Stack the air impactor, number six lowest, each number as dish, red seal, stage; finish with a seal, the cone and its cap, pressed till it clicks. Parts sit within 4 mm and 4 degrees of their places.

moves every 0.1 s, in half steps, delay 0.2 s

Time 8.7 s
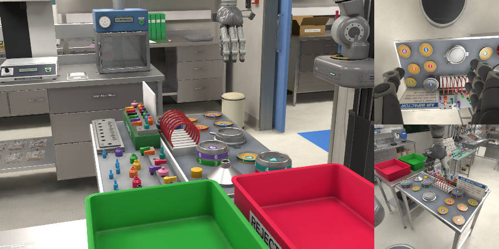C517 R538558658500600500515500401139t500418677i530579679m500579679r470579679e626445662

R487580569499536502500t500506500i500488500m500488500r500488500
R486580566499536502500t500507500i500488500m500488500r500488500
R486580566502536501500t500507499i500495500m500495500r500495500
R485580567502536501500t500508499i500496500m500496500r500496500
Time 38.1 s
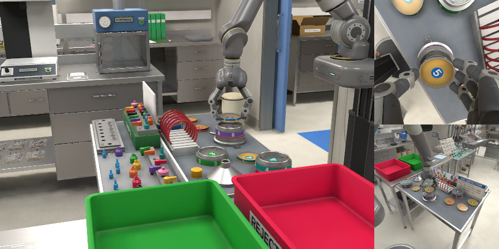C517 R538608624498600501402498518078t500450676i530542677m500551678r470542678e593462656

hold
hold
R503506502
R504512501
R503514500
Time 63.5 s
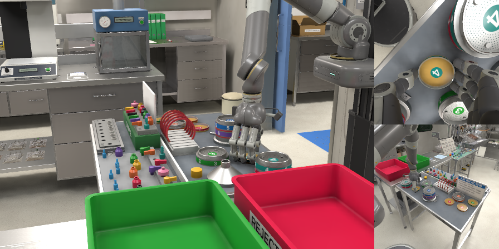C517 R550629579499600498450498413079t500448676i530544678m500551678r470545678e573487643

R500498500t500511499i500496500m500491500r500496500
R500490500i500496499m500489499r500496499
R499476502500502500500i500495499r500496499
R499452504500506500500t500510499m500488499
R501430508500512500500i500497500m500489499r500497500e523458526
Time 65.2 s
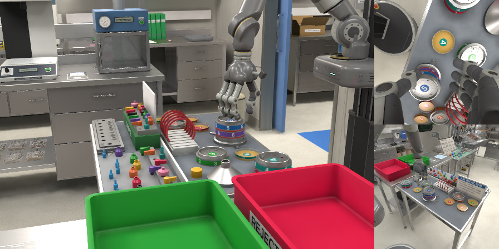C517 R544598601498600499421498438066t500454676i530543678m500544678r470543678e590464663

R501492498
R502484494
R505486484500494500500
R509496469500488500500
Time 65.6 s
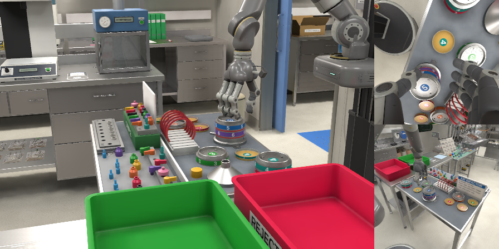C517 R544597601498600499421498438066t500454676i530543678m500544678r470543678e590464663

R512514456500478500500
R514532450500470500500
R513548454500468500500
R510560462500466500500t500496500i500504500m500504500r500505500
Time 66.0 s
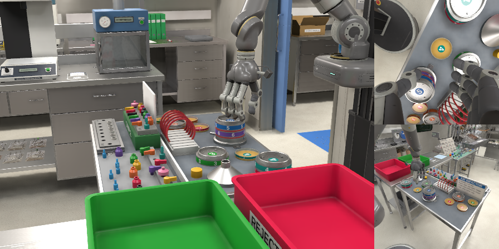C517 R547598594499600498430498429066t500454676i530543678m500544678r470543678e589465660

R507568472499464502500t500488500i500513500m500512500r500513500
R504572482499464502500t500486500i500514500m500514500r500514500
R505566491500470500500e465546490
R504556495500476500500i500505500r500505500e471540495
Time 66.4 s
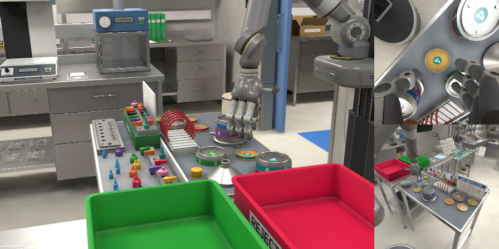C517 R549612586499600498451498413079t500448676i530551678m500551678r470551678e581474653

R500540497499484502500e482526494
R500526500e489514494
Re495506496
hold
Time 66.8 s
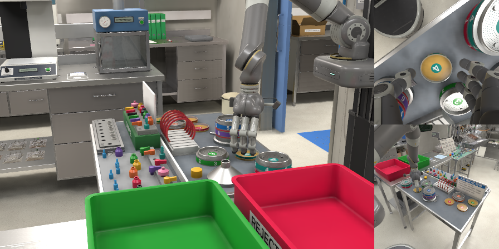C517 R549623585499600498466498406094t500441676i530558678m500558678r470558678e575482651

R500500500
R500500500
R500502500
R500508500
R500516500
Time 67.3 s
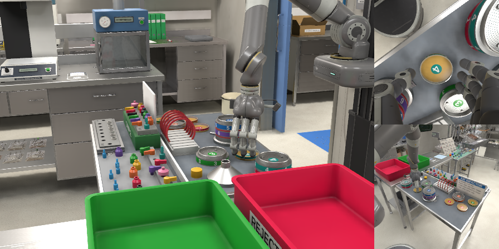C517 R549624585499600498465498406094t500440676i530558678m500558678r470558678e574483650

R498518499
R498518499t500505500i500496500m500496500r500496500
R500514500t500512500i500488500m500488500r500488500
R502508501i500488500r500488500
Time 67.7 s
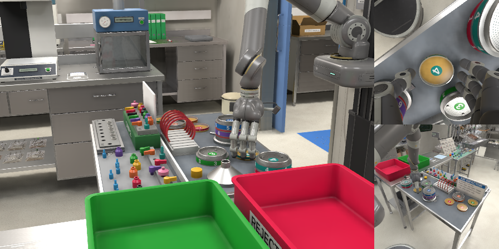C517 R549627585499600498465498406094t500440676i530558678m500558678r470558678e573485649

Rt500510500i500490500m500490500r500490500
Rt500501500i500501500m500500499r500502500
Rt500504500i500502500m500497500r500502500
Rt500507499i500501500m500495500r500501500
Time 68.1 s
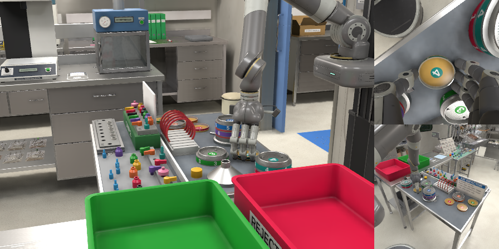C517 R549629585499600498465498406079t500448676i530546678m500550678r470546678e572486649

Ri500499500r500498500
Rt500510499i500495500m500491500r500495500
Rm500489499r500495500
R500492500t500509499i500495500m500488499r500496500
R500480500t500510499i500496500m500487499r500497500
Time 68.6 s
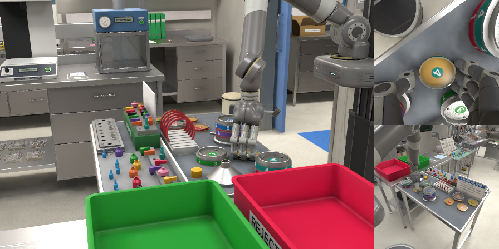C517 R549629585499600498465498406078t500451676i530545678m500552678r470545678e572486649

R500460503m500487499
R501444508500502500500
R502426520498510499500
R500418536498520499500
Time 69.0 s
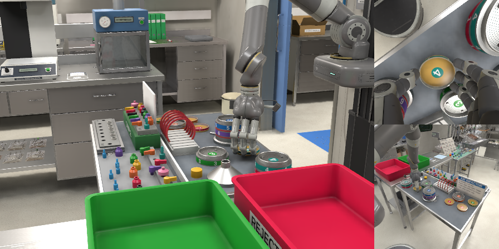C517 R549622586499600498465498406078t500451676i530544678m500552678r470543678e574483650

R496422553501528498500
R492434568501532498500
R485450577501532498500e542462553
R479464585501532498500e535472553
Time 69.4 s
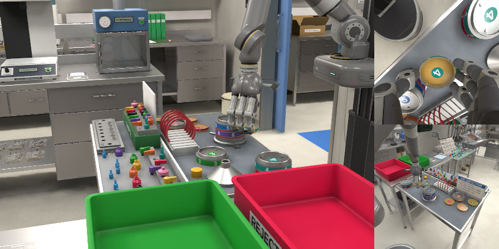C517 R548606595498600498450497413078t500451676i530544678m500552678r470543678e583471659

R472478590498532499500
R468490586500530500500
R467506574501524498500
R472516555501516498500
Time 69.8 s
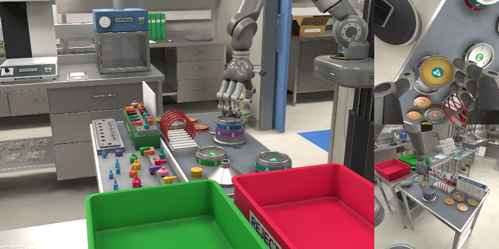C517 R543599614498600497431497428078t500451676i530544678m500552678r470543678e591464670

R482520532500508500500
R493516515
R499510504
hold
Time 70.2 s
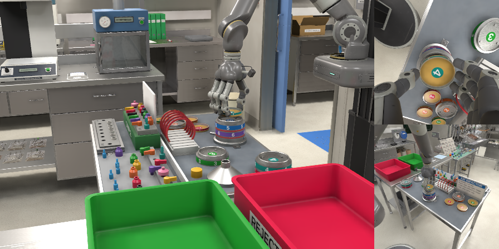C517 R538602624499600498424497436078t500451676i530544678m500552678r470543678e591465675

hold
hold
R500500503
R502502504
R502506504
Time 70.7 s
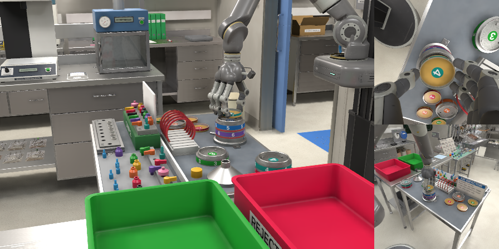C517 R538603624498600498424497435078t500451676i530544678m500552678r470543678e591465675

R502510501
R502512501
R500512500t500508499i500498499m500490499
R500510500t500503500i500499500m500497500r500499500
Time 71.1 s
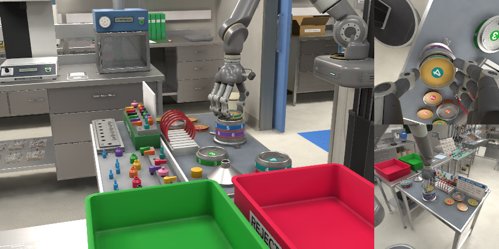C517 R538605625498600498424497436078t500451676i530544678m500552678r470543678e590466675

R500508500t500499500i500501500m500501500r500501500
Rt500498500i500502500m500502500r500502500
Rt500497500i500504500m500503500r500504500
Rt500496500i500505500m500504500r500505500
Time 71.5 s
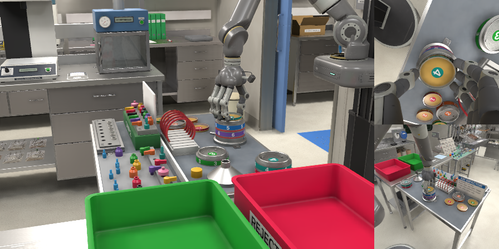C517 R538607625498600498424497435080t500449676i530544678m500553678r470544678e589467675

Rt500491500i500512500m500509500r500513500
Rm500505500r500511500
Rt500495500m500501500
R500498500m500497500
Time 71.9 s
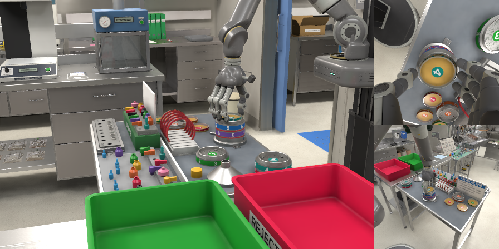C517 R538607625498600498424497435093t500444676i530553678m500559678r470553678e589467675

R500490500
R498476499502502501500
R497458495503504505500
R489446489507508511500t500504500i500496500m500497500r500496500e532470482
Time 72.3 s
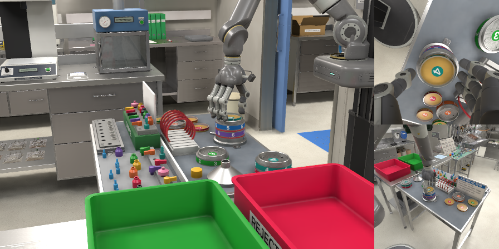C517 R538605625498600498423497436094t500441676i530557678m500558678r470557678e589466675

R478454480510514516500t500512500i500488500m500489500r500488500e525472461
R467468474515518522500i500488500m500489500e517480440
R458482467519518525500t500511500i500488500m500489500r500488500e506490428
R454492464517520526500t500511500i500488500m500488500r500488500
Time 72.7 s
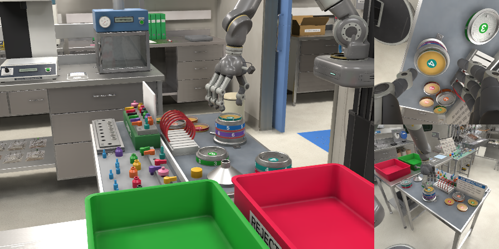C517 R534595622489599505419493442081t500447676i530550678m500551678r470550678e595461670

R453500466517520526500t500511500i500488500m500488500r500488500
R453506466519520528500t500512500i500488500m500488500r500488500
R452510464519520528500t500512500i500488500m500487500r500487500
R453514466519520528500t500513500i500488500m500487500r500487500
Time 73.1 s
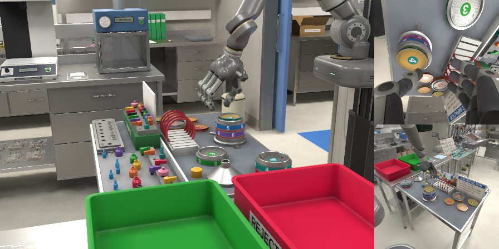C517 R524594615472594520413484453055t500459676i530536678m500538679r470536678e595461654

R454516469519518528500t500512500i500495500m500494500r500494500
R452518467518518529500t500506500i500495500m500494500r500495500
R452520467518520529500t500502500i500499500m500498500r500498500
R454522469519520528500t500504498i500496499m500495499r500496499
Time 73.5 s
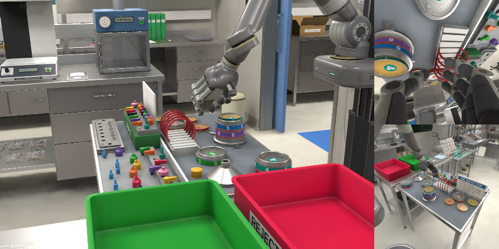C517 R513596608458583537411472464029t500473676i530525678m500525679r470524678e590468637

R452522470519520528500t500501500i500499500m500499500r500499500
R450524473519520528500t500504499i500498499m500497499r500498499
R450526476519520528500t500506498i500497499m500497499r500497499
R449528478519518528500t500501500i500499500m500499500r500501500e484606429
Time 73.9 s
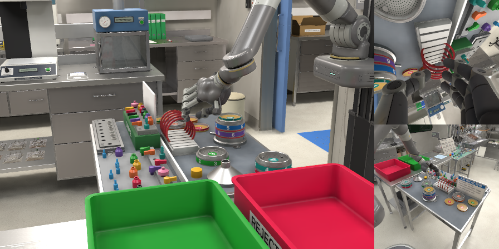C517 R503600601450568554413458473023t500476676i530522678m500522678r470521678e586482619

R451528482517516524500t500499501r500501501
R455526490514512518500i500501501m500501501
R466520498509506512500m500501500
R478516505503502505500t500499500
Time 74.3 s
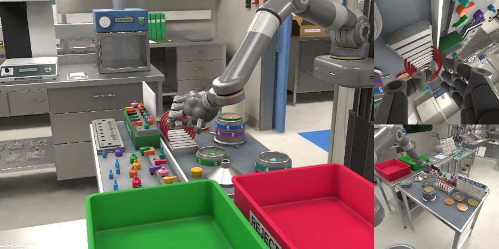C517 R492605597448551569419445479020t500478675i530521678m500521678r470521678e583504604

R489508507500500503500
hold
R500500500
hold
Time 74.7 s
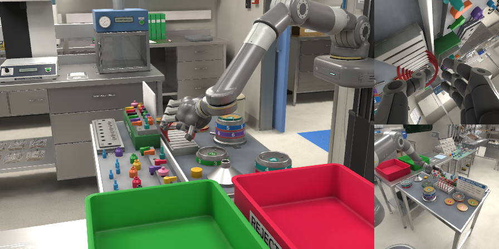C517 R487608597448547571421442480022t500477676i530522678m500521678r470521678e581514600

R499500502
R495504506
R490510513
R486514517
R485514519t500504500i500496500m500496500r500495500
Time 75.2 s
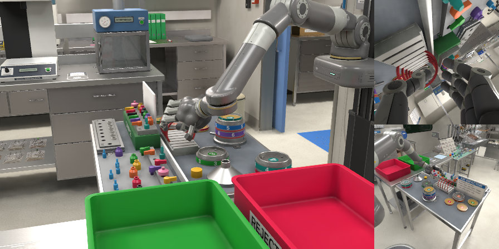C517 R487608598447547571421442480022t500476676i530522678m500521678r470521678e581515601

R488510519t500505500i500495500m500495500r500494500
R490508515i500495500m500495500r500494500
R493504509t500505500i500495500m500495500r500494500
R496502505t500505500i500495500m500495500r500494500
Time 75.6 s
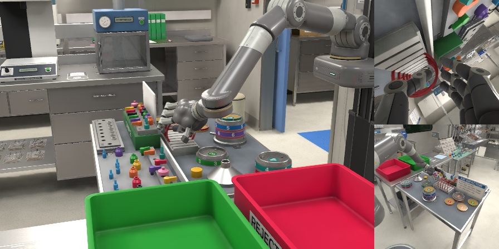C517 R484611601448547571421443480017t500479676i530519678m500519678r470518679e579517602

Ri500495500m500495500r500494499
R500500500t500505500i500494500m500495500r500494499
Rt500505500i500494500m500495500
Rt500501500i500499500m500499500r500499500
